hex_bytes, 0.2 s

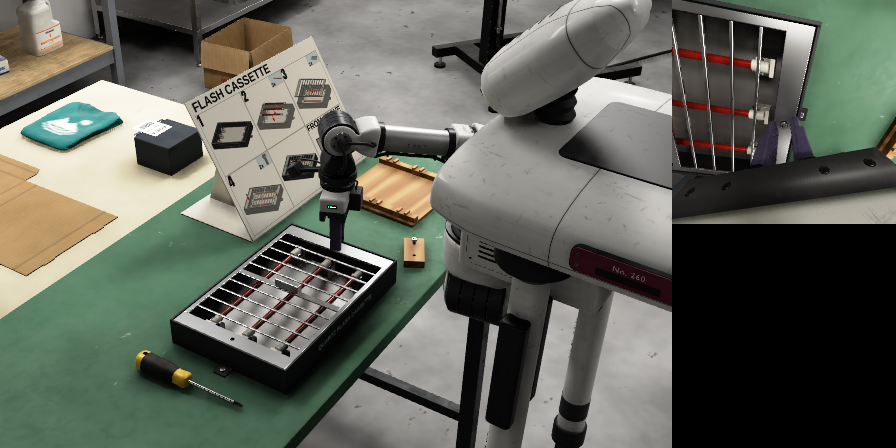R 5 957 1425, -1 100 0, 17 0 98, 18. Base. Camera 1020, 0 54 84, 100 0 0

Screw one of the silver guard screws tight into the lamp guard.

8008008068018007F9FEE800800800
